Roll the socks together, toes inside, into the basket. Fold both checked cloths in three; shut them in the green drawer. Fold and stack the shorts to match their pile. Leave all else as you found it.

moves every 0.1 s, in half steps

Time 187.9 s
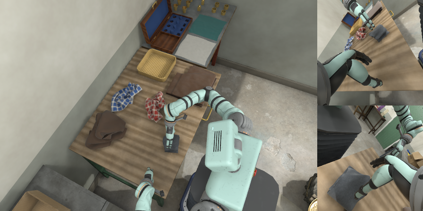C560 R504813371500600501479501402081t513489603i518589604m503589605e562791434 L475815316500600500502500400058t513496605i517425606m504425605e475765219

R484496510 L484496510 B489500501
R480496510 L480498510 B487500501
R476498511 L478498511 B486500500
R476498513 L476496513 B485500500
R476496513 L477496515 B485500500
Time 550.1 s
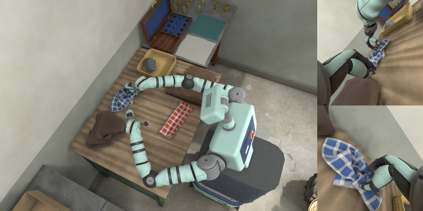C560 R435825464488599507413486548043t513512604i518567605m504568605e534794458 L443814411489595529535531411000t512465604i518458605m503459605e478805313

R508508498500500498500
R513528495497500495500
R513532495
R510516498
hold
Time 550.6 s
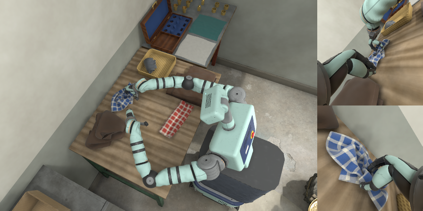C560 R436831463491599506413489548043t513512604i518567605m504568605e535797459 L443814411489595529535531411000t512465604i518458605m503459605e478805313

hold
hold
Rt500504500i500496500m500497500
Rt500505500i500495500m500496500
Ri500495500m500496500
Rt500504500i500495500m500496500
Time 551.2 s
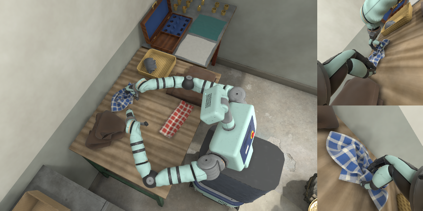C560 R436831463491599506413489548036t513515604i518563605m504564605e535797459 L443814411489595529535531411000t512465604i518458605m503459605e478805313

Rt500503500i500495500m500496500
Rt500503500i500495500m500496500
Rt500503500i500495500m500496500
Rt500503500i500495500m500496500
Rt500503500i500495500m500496500
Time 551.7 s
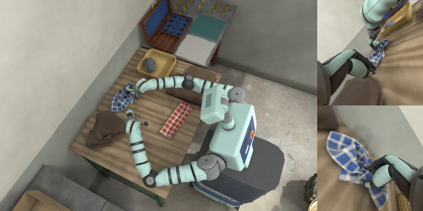C560 R436831463491599506413489548026t513519604i518556605m504559605e535797459 L443814411489595529535531411000t512465604i518458605m503459605e478805313

Rt500503500i500495500m500496500
Rt500504500i500495500m500496500
Ri500495500m500496500
Rt500504500i500495500m500496500
Rt500504500i500494500m500496500
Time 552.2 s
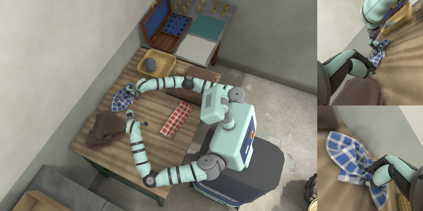C560 R436831463491599506413489548014t513524604i518549606m504552605e535797459 L443814411489595529535531411000t512465604i518458605m503459605e478805313

Rt500504500i500494500m500496500
Rt500505500i500493499m500496500
Rt500505500i500493498m500496500
Rt500505500i500493498m500496500
Rt500506500m500496501 Li500502499
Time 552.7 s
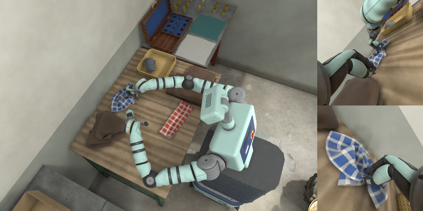C560 R436831463491599506413489548004t513528605i518542605m504546605e535797459 L443814411489595529535531411000t512465604i518458605m503459605e478805313

Rt500507499m500495500
Rt500505500m500495500
Rt500503499i499497499m500493499
Rt501514496i498491497m500496498
Rt502527489i497483492m501492495
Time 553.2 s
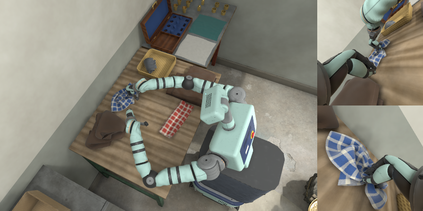C560 R436831463491599506413489548001t513528606i518542605m503541606e535797459 L443814411489595529535531411000t512465604i519458605m503459605e478805313

Rt504537481i496476486m501489492
Rt505537480i496475486
Ri496476486
hold
hold
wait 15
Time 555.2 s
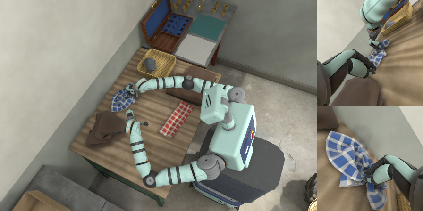C560 R436831463491599506413489548000t512529605i518541605m503541605e535797459 L443814411489595529535531411000t512465604i519458605m503459605e478805313

R510486498500498500500 Li499503499
R514476497500496502500
R521470494501496504500
R527468492501494504500
R533470491503490504500
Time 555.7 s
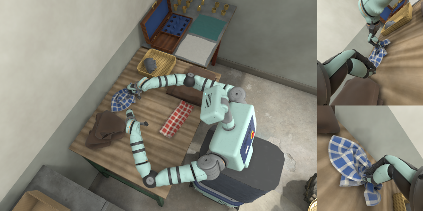C560 R439825462488599506412487545000t512529605i518541605m503541605e538796465 L443814411489595529535531411000t512465604i518458605m503459605e478805313

R537476490503488504500e525498540
R541480489501486504500
R545480491499484504500
R549482490501484504500
R551486489500486502500
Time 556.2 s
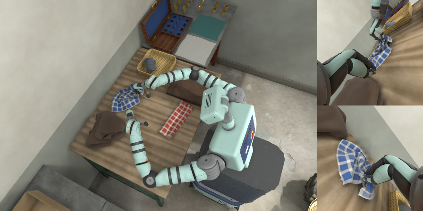C560 R450820459483598506407482532000t513529605i518541605m503541605e547797478 L443814411489595529535531411000t512465604i518458605m503459605e478805313

R551490491500486502500
R550492494500486502500
R542494493500490500500
R529496494500492500500
R518496498
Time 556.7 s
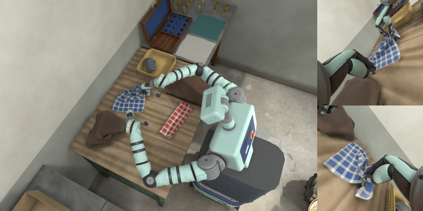C560 R461819457480598505405479522000t513530605i518541605m503541605e555798487 L443814411489595529535531411000t512465604i518458605m503459605e478805313

hold
hold
hold
hold
Li500502499
R498496498
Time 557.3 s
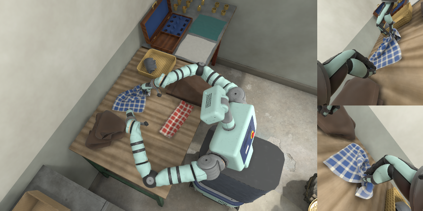C560 R462819457480598505404480521000t513530605i518541605m503541605e556798487 L443814411489595529535531411000t512465604i518458605m503459605e478805313

hold
hold
hold
hold
R512498498 L500496498498504500500t500498499i500502500m501500500
R522498497500498500500 L495498497496508501500t500504500i500496501m500495501
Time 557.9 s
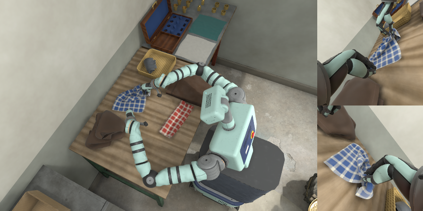C560 R463819457480598505404480521000t513530605i518541605m503541605e556798487 L442814411490596528533530410000t512465604i519457606m504459605e478805313

R530498496 L491498498496512499500t500511501i501489501m500489501
R537500492498498500500 L489498498493516497500t500514501i500487500m500486501
R543502493498496500500 L491498498491518498500i499488500m500489500
R547504492500496500500 L493498497492520500500i499493499
R547504490 L495496497492516500500t501501500i499498499
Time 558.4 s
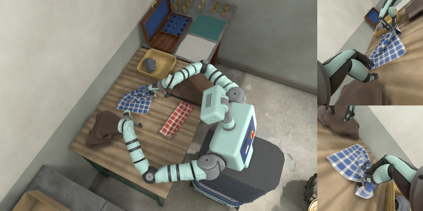C560 R474820455479598504404479519000t513530605i518541605m503541605e563799492 L440815410496597523518523404022t512478605i518443606m504444605e477804318

R545506492500496498500 L500498498494512499500
R545506492499496496500
R545506491499496496500 L502496500
R543506491499496496500
R538506494499498496500
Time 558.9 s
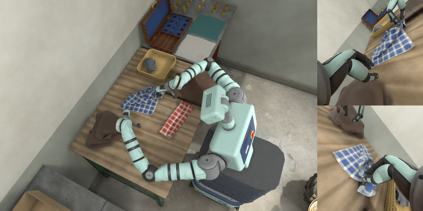C560 R485823453481598503403481516000t513530605i518541605m503541605e571798497 L439815410497598521514521403022t513478605i518443605m504444605e477803320

R529506494499498496500
R523504495
R514500497
hold
R502496498500500498500
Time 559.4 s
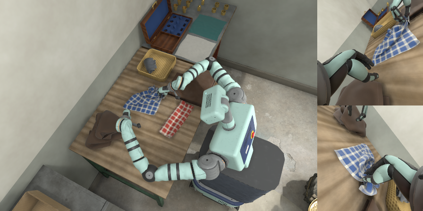C560 R489824452483599503403483515000t513530605i518541605m503541605e573798498 L439815410497598521514521403022t513478605i518443605m504444605e477803320

hold
hold
R502498502t505536481
Rt503527487i498485492m501495496
R504498501t501508496i499502499m500507499
R505500503t500494499i500514501m500514500
